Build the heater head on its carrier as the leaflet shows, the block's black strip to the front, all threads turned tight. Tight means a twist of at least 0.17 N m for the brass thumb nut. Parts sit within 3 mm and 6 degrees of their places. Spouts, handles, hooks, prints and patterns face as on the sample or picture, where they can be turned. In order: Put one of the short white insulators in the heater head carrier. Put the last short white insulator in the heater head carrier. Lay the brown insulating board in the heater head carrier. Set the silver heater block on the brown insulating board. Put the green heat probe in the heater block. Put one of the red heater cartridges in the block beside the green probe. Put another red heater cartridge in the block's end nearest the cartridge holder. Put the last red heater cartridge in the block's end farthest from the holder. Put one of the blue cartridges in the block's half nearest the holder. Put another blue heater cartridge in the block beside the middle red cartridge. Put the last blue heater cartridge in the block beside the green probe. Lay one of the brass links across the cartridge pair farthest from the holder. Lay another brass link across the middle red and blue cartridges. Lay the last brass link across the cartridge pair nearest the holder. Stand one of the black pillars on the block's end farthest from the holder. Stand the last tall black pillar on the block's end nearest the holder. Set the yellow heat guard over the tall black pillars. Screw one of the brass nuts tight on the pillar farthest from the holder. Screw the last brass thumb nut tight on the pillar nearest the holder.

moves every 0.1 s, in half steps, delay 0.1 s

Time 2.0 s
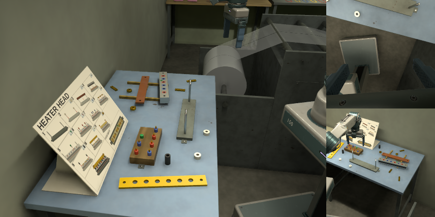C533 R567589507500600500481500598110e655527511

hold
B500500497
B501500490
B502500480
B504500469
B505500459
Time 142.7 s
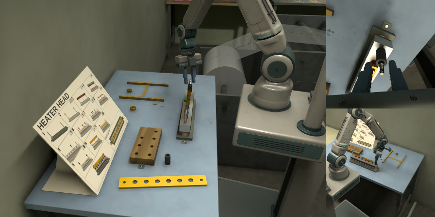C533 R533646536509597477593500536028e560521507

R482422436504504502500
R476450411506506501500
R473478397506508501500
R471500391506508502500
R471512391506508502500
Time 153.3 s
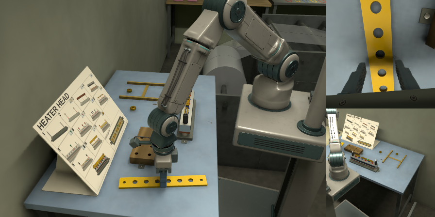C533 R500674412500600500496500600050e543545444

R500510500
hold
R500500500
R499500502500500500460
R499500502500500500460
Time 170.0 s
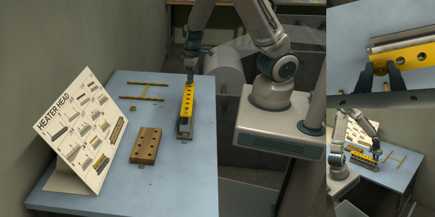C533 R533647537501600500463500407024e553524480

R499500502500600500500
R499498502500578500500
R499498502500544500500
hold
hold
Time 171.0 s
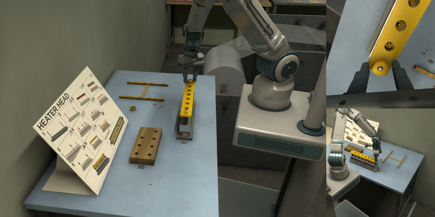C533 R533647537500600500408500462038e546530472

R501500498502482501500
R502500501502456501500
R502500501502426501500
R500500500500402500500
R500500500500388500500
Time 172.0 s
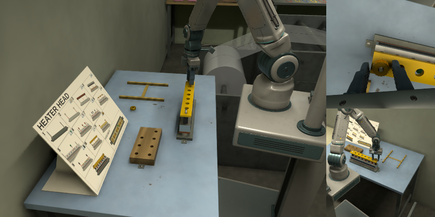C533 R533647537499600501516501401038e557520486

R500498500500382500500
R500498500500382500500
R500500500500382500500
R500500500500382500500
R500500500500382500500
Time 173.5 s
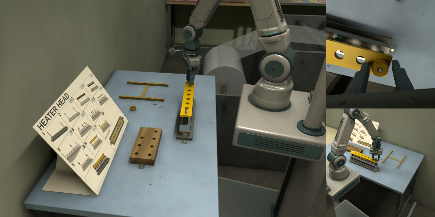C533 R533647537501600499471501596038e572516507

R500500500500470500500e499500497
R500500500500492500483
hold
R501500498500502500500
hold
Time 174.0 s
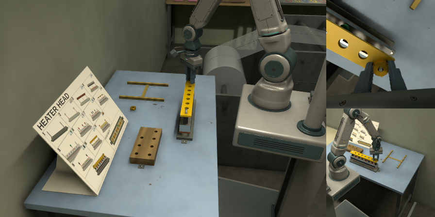C533 R533647537501600499452501588025e573516508

R500500500500516500500
R500500500500544500496
R500500500500574500500
R500500500500598500500
R500500500500612500500
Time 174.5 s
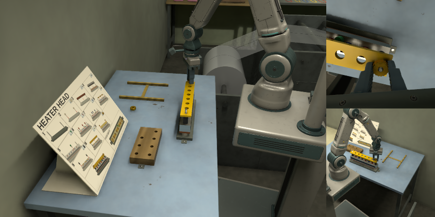C533 R533647537501600499480501598025e572516506

R500500500500618500500
R500500500500618500500
R500500500500618500500
R500500500500618500500
R500500500500620500500
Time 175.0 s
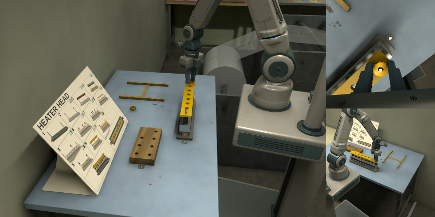C533 R533647537500600499581501558025e568516501

R499500502498620499500
R499500502498618499500
R499500502500618500500
R500500500502618501500
R498500499500618500500e475510463
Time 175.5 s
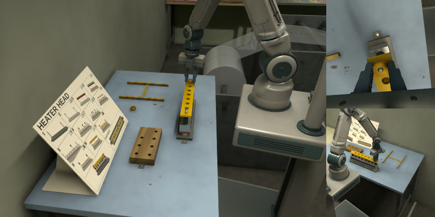C533 R533647537499600499590500456025e564517495

R498500499500618500500
R498500499500618500500
R499500502500618500500
R499500502500618500500
R499500502500618500500
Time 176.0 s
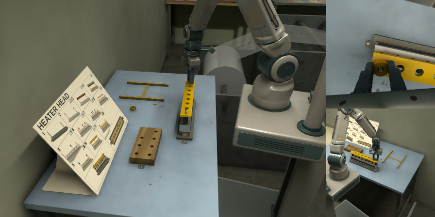C533 R533647537499600500516500401025e557521485

R499500502500620500500
R499500502501620498500
R499500502501608498500
R499500502500590500500
R499500502500560500500
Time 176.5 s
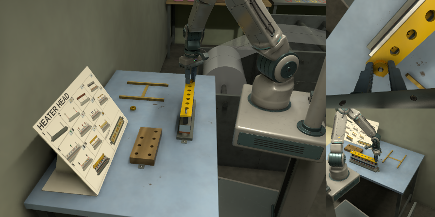C533 R533647537500600501417501444025e548527475

R499500502500528500500
hold
hold
R499500502500500500514
hold
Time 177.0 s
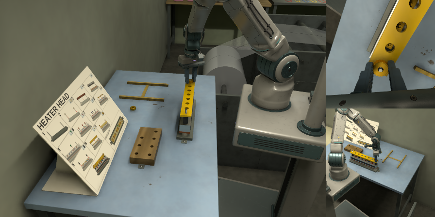C533 R533647537500600500408500461024e546530472

hold
hold
R502502501501494498500
R500502500501472498500
R500500500500446500500
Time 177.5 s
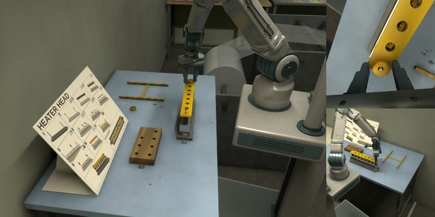C533 R533647537501600501408501460038e546530472

R500498500500420500500
R502500501500402500500
R500500500500392500500
R500500500499390502500
R500498500499390502500
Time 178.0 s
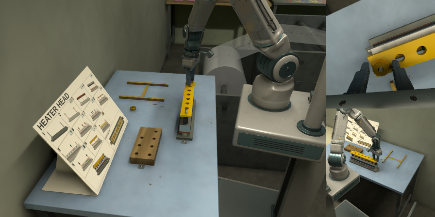C533 R533647537500600501458501409038e552524479

R500498500500392500500
R500500500502392501500
R500500500502390501500
R500500500500390500500
R501500498498392499500
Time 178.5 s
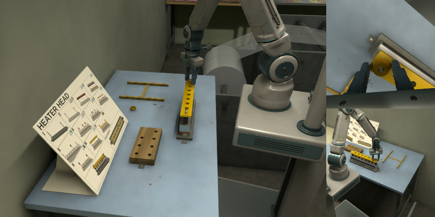C533 R533647537499600501561501421038e560519489

R500500500500392500500
R500498500499390502500
R500498500500390500500
R500500500500392500500
R500500500500392500500
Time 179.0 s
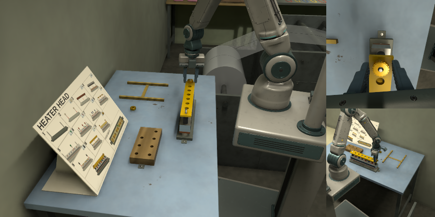C533 R533647537499600499600501508038e566517497

R500500500500392500500
R500500500500390500500
R500500500500390500500
R500500500500392500500
R500500500500392500500
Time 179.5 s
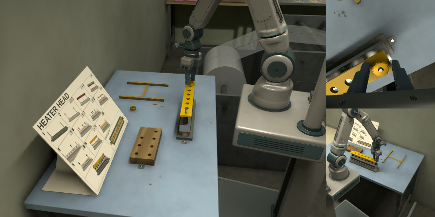C533 R533647537500600498557501582038e569516503

R500500500500390500500
R502500501499394502500
R502500501499410502500
R500500500500430500500
R500500500502458501500
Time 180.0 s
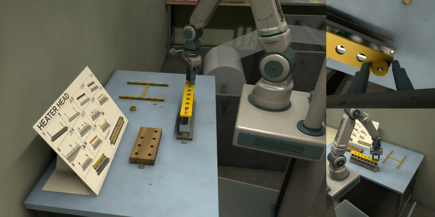C533 R533647537501600499462502592038e573516508

R500500500500484500483
hold
R500500500500502500500
hold
R500500500500506500496
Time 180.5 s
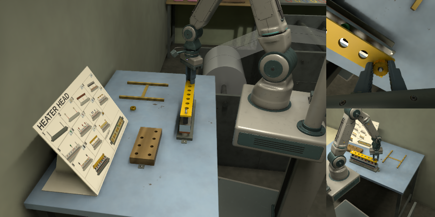C533 R533647537501600499451502587025e574516509

R500500500500526500500
R500500500500552500500
R500500500500580500500
R500500500500600500500e482500477
R500500500498608499500
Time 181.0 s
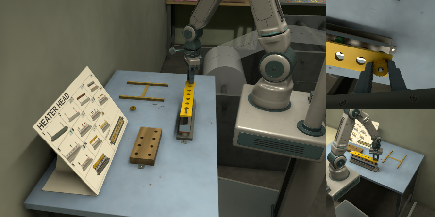C533 R533647537501600499493501600025e572516507

R500500500498610499500
R500500500498608499500
R498500499500608500500
R498500499500610500500
R499500502500610500500
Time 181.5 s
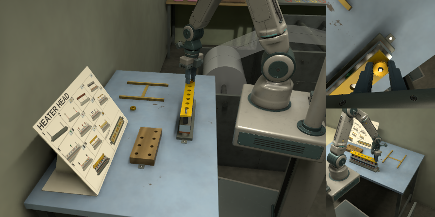C533 R533647537500600499573501569025e568516501

R499500502500608500500
R499500502500608500500
R499500502500610500500
R499500502500610500500
R499500502500610500500
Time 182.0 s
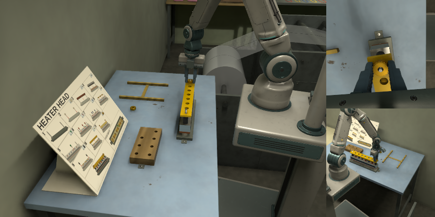C533 R533647537499600499594501467025e564517495

R499500502500608500500
R499500502500608500500
R499500502500610500500
R499500502500610500500e470518459
R499500502500610500500
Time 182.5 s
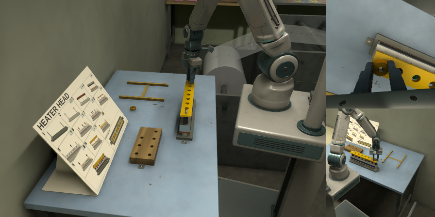C533 R533647537499600500534500406025e559520488

R499500502500608500500
R500500500501608498500
R500500500501608498500
R500500500500606500500
R500500500500592500500
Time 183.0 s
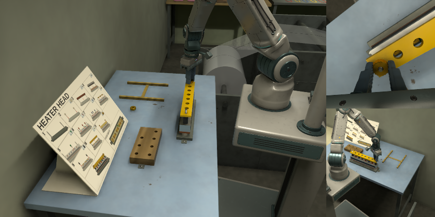C533 R533647537500600501433501426025e550526477

R500500500500572500500
R500500500500542500500
hold
hold
hold
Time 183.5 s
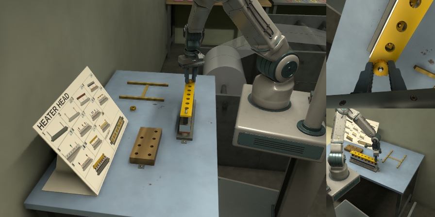C533 R533647537500600501408500461025e546530471

R500500500500500500514
hold
hold
hold
R502500501501484498500
R502500501501456498500
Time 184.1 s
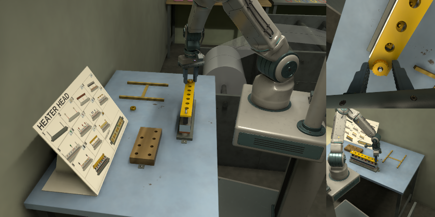C533 R533647537500600501408500461039e546530471

R500500500498426499500
R500500500498402499500
R499500502500390500500
R500500500499384502500
R500500500499382502500
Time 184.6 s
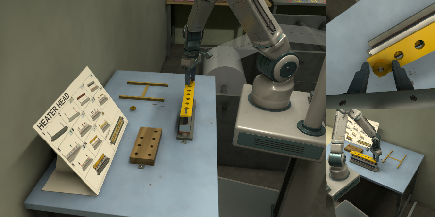C533 R533647537501600501453501412039e551525479

R502500501500382500500
R500500500502384501500
R500498500500384500500
R500498500500384500500
R500500500500384500500
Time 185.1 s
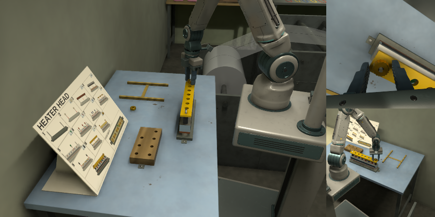C533 R533647537500600501554501416039e560519489

R501500498500382500500
R500500500500382500500
R500500500500384500500
R500500500500384500500
R500498500499384502500
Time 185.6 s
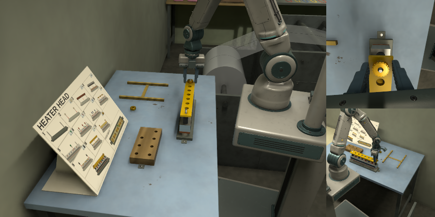C533 R533648537500600500600500506039e565517497

R500500500500382500500
R500500500500382500500
R500500500500384500500
R500500500500384500500
R500500500500382500500
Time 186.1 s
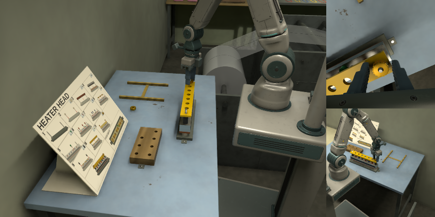C533 R533648537500600499552501585039e570516504

R500500500500382500500
R502500501500384500500
R502500501500384500500
R500500500500384500500
R500500500500394500500
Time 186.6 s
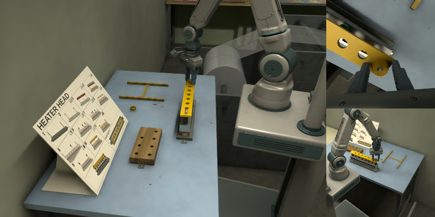C533 R533648537501600499443502582039e574516510

R500500500499412502500
R500500500499440502500
R500500500500472500500
R500500500500492500477
hold
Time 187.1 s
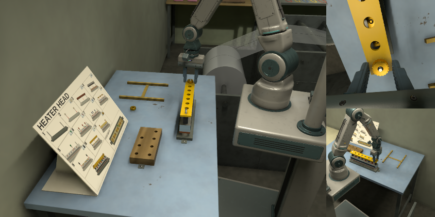C533 R533648537501600499404501529039e576516513

hold
hold
R500500500500516500500
R500500500500540500500
R500500500500570500500e487498479
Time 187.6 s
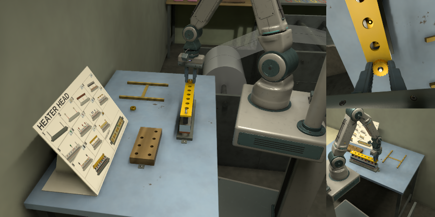C533 R533648537501600499406501535024e576516513

R500500500500594500500
R500500500501606498500
R500500500501610498500
R500500500500612500500
R500500500500612500500
